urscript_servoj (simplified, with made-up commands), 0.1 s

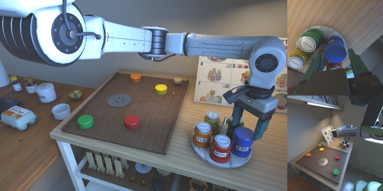R joints 9 71 87 94 -71 -94 -58, 579 -407 109, 0 0 -100, -68 -74 0, 66. Torso joints 505. Base. Camera 51 -287 531, 79 31 -54, 33 -94 -5
servoj([0.1517, 1.2314, 1.5230, 1.6328, -1.2339, -1.6359, -1.0206])
rq_move(76)
set_torso([0.505])
set_base([0.000, 0.000, 0.0000])

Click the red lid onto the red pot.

servoj([0.1363, 1.2691, 1.4966, 1.6726, -1.2767, -1.6717, -1.0379])
set_torso([0.507])
